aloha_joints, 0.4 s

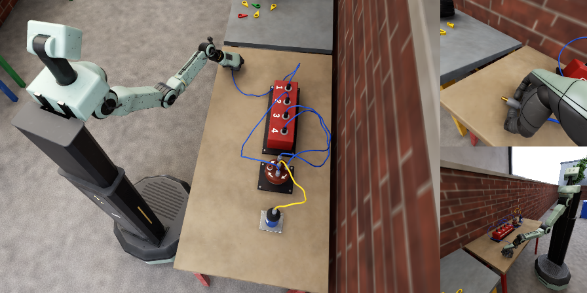R joints 12 39 57 -25 -64 63, 819 -213 858, 24 9 -97, 41 -91 2, 12, tips 22 34 129, 23 78 130, 8 52 90, -13 48 80. Torso joints 647. Base. Camera -394 -768 2345, 42 24 -88, 41 -91 -6
[0.206, 0.685, 1.001, -0.435, -1.116, 1.107, 0.11, 0.022, 0.034, 0.129, 0.023, 0.078, 0.130, 0.008, 0.052, 0.090, -0.013, 0.048, 0.080, 0.647, 0.000, 0.000, 0.000]

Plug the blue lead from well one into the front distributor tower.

[0.206, 0.685, 0.999, -0.436, -1.114, 1.108, 0.04, 0.022, 0.038, 0.129, 0.025, 0.071, 0.130, 0.007, 0.052, 0.089, -0.013, 0.048, 0.079, 0.647, 0.000, 0.000, 0.000]
